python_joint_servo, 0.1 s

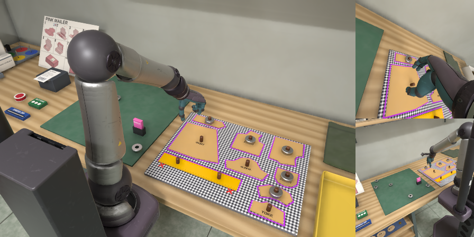R joints 15 6 15 118 -38 27 54, 494 -39 124, 0 0 -100, 91 -42 0, 60, tips 15 9 124, 24 84 125, 6 84 125, -10 40 66, -22 39 59. Torso joints 563. Base. Camera -260 -371 746, 70 36 -61, 45 -89 -1
arm.servo_j([0.266, 0.099, 0.265, 2.063, -0.656, 0.467, 0.939])
arm.gripper.move(0.060)
arm.move_thumb(0.015, 0.009, 0.124)
arm.move_index(0.024, 0.084, 0.125)
arm.move_middle(0.006, 0.084, 0.125)
arm.move_ring(-0.010, 0.040, 0.066)
arm.move_little(-0.022, 0.039, 0.059)
torso.move(0.563)
base.move(0.000, 0.000, 0.000)

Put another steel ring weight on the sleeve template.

arm.servo_j([0.081, 0.086, 0.343, 2.077, -0.780, 0.596, 1.245])
arm.move_thumb(0.016, 0.009, 0.124)
arm.move_middle(0.006, 0.085, 0.125)
